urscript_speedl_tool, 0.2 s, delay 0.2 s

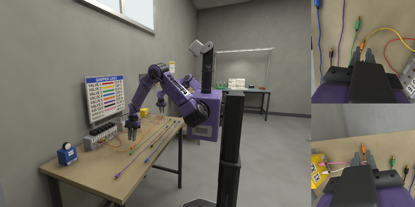R 62 456 1614, 9 97 24, 94 0 -34, 22. L -170 452 953, -8 97 -23, -94 0 35, 20. Base. Camera 521, 0 22 98, 100 2 0

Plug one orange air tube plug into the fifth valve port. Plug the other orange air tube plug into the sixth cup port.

speedl(in_tool([-0.019, 0.002, 0.063, 0.00, 0.00, 0.00]), a=5) # right
rq_move(194) # right
speedl(in_tool([-0.014, -0.003, 0.065, 0.01, -0.01, 0.02]), a=5) # left
rq_move(200) # left
set_base([0.000, 0.000, 0.00])
